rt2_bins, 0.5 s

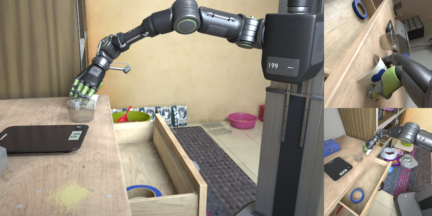R 537 -502 175, 25 -34 -91, 80 60 0, 79, tips 15 8 112, 24 101 108, 7 105 112, -11 104 109, -29 98 90. Camera 1150 438 473, -70 -66 -28, -69 73 0

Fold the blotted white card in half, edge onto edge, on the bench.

0 127 129 130 138 137 92 80 129 136 130 128 121 131 128 120 131 128 121 130 129 123 131
